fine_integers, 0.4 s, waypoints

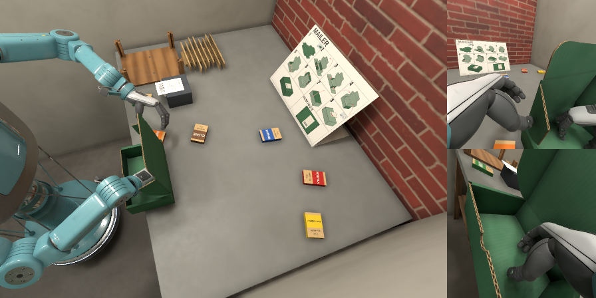R 564 -64 797, -5 6 -100, 70 71 1, 46, tips 15 15 124, 21 77 126, 4 75 124. L 598 93 926, 14 -72 -68, -99 -9 -12, 41, tips 12 -21 123, 21 -76 125, 4 -78 125. Base. Camera 757 -407 1617, 10 49 -87, 99 -11 5
56432,-6397,79736,-11598,-28417,-535,4608,1472,1487,12443,2142,7694,12557,407,7495,12437,59799,9314,92555,18165,-17525,9016,4103,1220,-2128,12347,2099,-7635,12518,386,-7827,12492,0,0,0

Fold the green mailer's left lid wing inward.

56283,-6596,78624,-11577,-28321,-535,4610,1578,1818,12435,2138,7703,12555,408,8128,12644,60050,5617,92419,18096,-17466,8861,1076,1627,-3820,12029,2099,-6149,12275,386,-6832,12374,-6,-5,0
